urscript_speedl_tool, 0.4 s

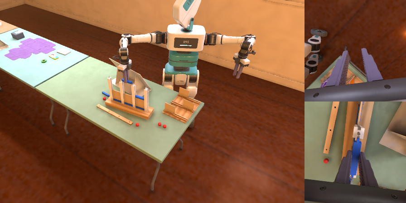R -205 1027 1409, 0 100 -1, 43 1 90, 17. L 677 972 1410, 0 100 0, 33 0 -94, 32. Base. Camera 1334, 0 66 75, 100 -1 0

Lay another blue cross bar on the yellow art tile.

speedl(in_tool([0.002, 0.001, 0.014, -0.01, 0.00, 0.00]), a=5) # right
rq_move(255) # right
speedl(in_tool([0.000, 0.000, 0.000, 0.00, 0.00, 0.00]), a=5) # left
rq_move(192) # left
set_base([0.000, 0.000, 0.000])
